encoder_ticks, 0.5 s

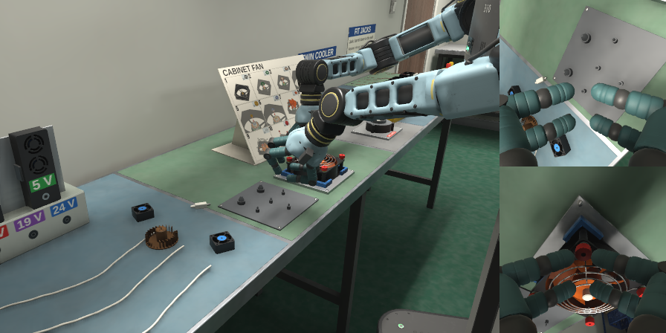R joints 58 20 -72 80 66 -85 -141, 489 -41 52, -4 13 -99, -96 -28 0, 14, tips 19 -15 109, 19 16 109, -19 15 109, -19 -15 109. L joints 71 69 -94 111 -120 35 -124, 531 234 101, 53 -31 -79, -84 -13 -52, 14, tips 19 15 108, 19 -15 109, -19 -15 109, -19 15 109. Torso joints 781. Base. Camera 428 1044 462, 19 -90 -39, -98 -21 0
2711,2280,1225,2961,2800,1081,439,14,19,-15,109,19,16,109,-19,15,109,-19,-15,109,2855,2837,975,3310,687,2451,633,14,19,15,108,19,-15,109,-19,-15,109,-19,15,109,781,0,0,2048

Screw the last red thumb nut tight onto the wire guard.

2722,2276,1212,2952,2821,1071,295,14,19,-15,109,19,16,109,-19,15,109,-19,-15,108,2855,2837,975,3310,687,2451,633,13,19,15,109,19,-15,110,-19,-15,109,-19,15,109,781,0,0,2048
